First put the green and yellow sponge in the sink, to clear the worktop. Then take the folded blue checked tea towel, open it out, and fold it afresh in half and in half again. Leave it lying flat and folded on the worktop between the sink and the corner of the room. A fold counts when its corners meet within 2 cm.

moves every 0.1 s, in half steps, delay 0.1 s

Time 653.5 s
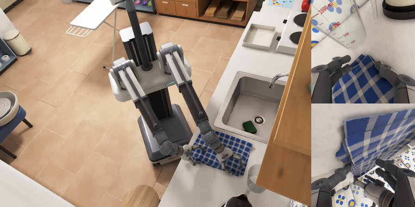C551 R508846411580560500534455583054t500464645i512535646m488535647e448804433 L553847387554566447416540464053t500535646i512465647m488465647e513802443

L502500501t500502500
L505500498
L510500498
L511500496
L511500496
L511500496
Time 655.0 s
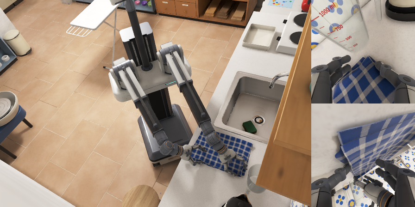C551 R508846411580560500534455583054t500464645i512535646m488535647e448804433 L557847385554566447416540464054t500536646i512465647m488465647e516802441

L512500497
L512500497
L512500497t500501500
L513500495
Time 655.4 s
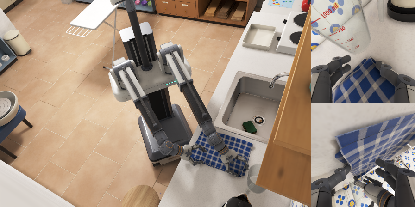C551 R508846411580560500534455583054t500464645i512535646m488535647e448804433 L559847384554566447416540464055t500537646i512465647m488465647e518802440

L513500495
L510500498
hold
hold
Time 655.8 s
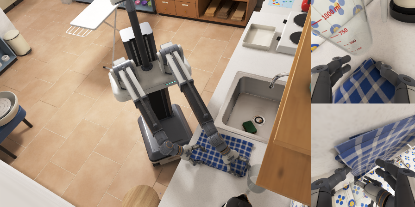C551 R508846411580560500534455583054t500464645i512535646m488535647e448804433 L561847383554566447416540464055t500537646i512465647m488465647e520802439

L502492501
L502486501
Rt500498501 L497474501t500499500
L492468503
L488468508
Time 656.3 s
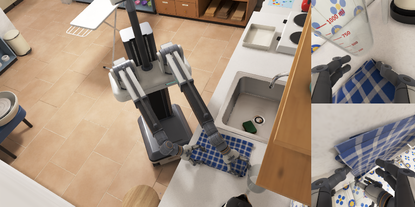C551 R508846411580560500534455583054t500464646i512535646m488535647e448804434 L561844383554566447416540464055t500537646i512465647m488465647e519798439

L487474510
L487478510
Rt500497500 L490484507
L496490505
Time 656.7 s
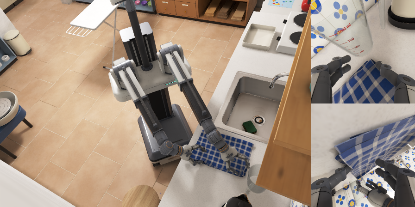C551 R508846411580560500534455583054t500464646i512535646m488535647e448804434 L558839384554566447416541464054t500536646i512465647m488465647e517795440

hold
hold
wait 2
R499500506
R499500508
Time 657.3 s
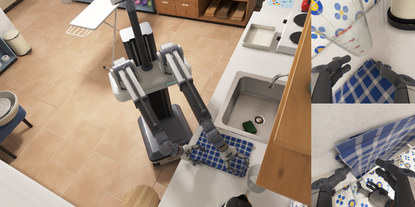C551 R508846411580560500534455583054t500464646i512535646m488535647e448804434 L558839384554566447416541464054t500536646i512465647m488465647e517795441

R500500511
R500502511t500498500
R500500511
Rt500499500
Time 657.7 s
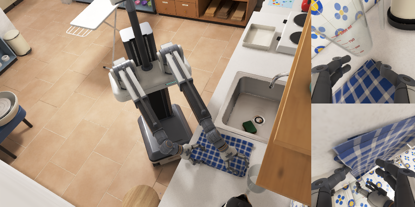C551 R508846413580560499534455583056t500463646i512535646m488535647e447804435 L558839384554566447416541464054t500536646i512465647m488465647e517795441

R499500506
hold
Rt500501500
hold
R496498498t500492500i500508500m500508500 L496488509
R493492490t500490500 L493472521
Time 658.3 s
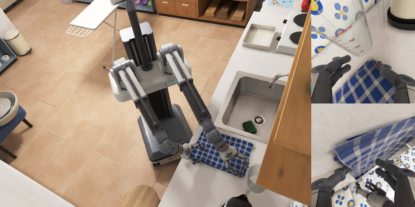C551 R508846413580560500534455583056t500463645i512536646m488536647e447804435 L558839385554566447416541464054t500536646i512465647m488465647e517794441

R491480490t500489500 L489452539
R496464494t500491500m500503500 L484436554
R505460509499498513500t500499500 L487434569503512497500
R514474522498496539500t500502500 L494446576508536493500
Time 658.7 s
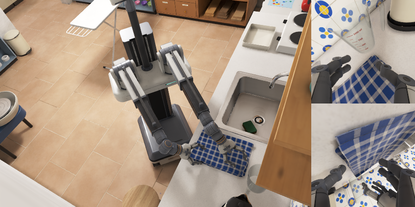C551 R507841412579562500535456583074t500452645i512543646m488543647e448799434 L555827395553566446415541467054t500536646i512465647m488465647e515785452

R525490533496496557500t500504500 L503460580511554490500
R528500535495496566500 L508466580512562488500
R529506537495494566500 L506468579512566488500
R528506536495494566500 L506468579512566488500
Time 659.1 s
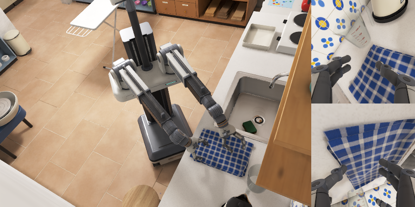C551 R511841418551586500545473585070t500455645i512543646m488543647e462788438 L556821409537567435412548500054t500536646i512465647m488465647e521780469

R526506536493496560500 L506468579512566488500
R523504532492498551500 L506468579513566486500
R517506525495498535500 L504466579513566486500
R512506518499498517500 L504466579512566488500
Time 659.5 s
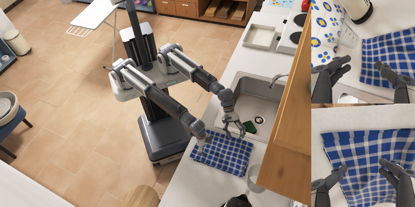C551 R516843424514599497549496587070t500456645i512543646m488543647e487781444 L557815425511570430427554542054t500536646i512465647m488465647e533774487

R506506516 L504466579512566488500
R504504515502500501500 L504466579513566486500
R505504513502500501500 L504468574512562488500
R504502511503500503500 L505470568511558490500
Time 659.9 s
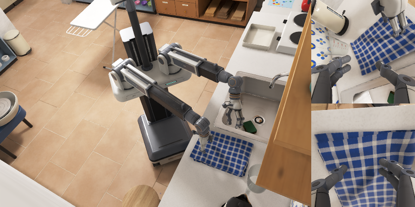C551 R518845428509600498548498587070t500456645i512543646m488543647e494783447 L557808443484576437464554576054t500536646i512465647m488465647e549764499

R503502508 L503476556510548491500
R501500507502500501500 L503480543510538493500
R501500507502500501500 L500488529507524494500
hold
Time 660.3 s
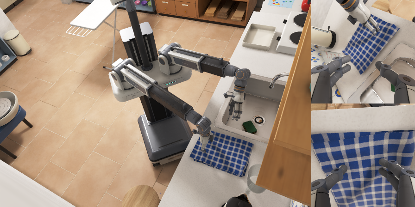C551 R518846429507600499548497587070t500456645i512543646m488543647e495783447 L558804451473580447487551585054t500536646i512465647m488465647e555759501

hold
hold
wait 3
L496496500
hold
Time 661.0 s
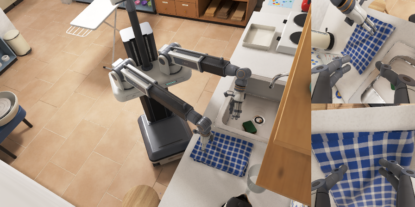C551 R519846429507600499548497587070t500456645i512543646m488543647e496783447 L558804452472581449490551586054t500536646i512465647m488465647e556758501

hold
hold
R497504501
R497510501
R497512501
